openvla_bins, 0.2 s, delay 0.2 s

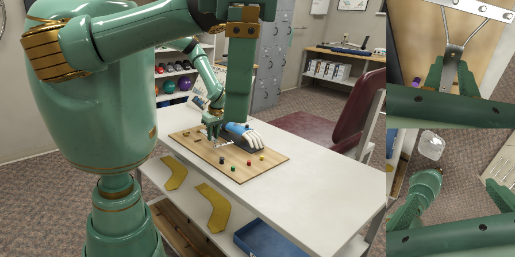R 49 -43 294, -3 91 42, -18 41 -89, 110. L 89 38 1218, -6 87 49, -85 20 -48, 25. Base. Camera 620, 3 -91 -42

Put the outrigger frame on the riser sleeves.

128 128 128 128 128 128 255 154 107 127 124 124 122 35 128 128 128
